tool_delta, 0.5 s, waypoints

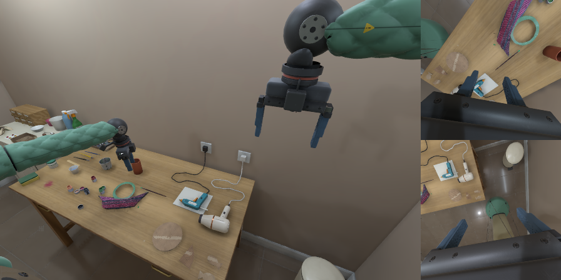R 170 215 360, 0 100 0, 92 0 -39, 110. L -396 594 713, 8 100 -1, -19 2 98, 55. Camera 917, 0 53 85, 100 0 0

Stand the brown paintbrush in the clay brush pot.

R500500500 L506560610502499530491
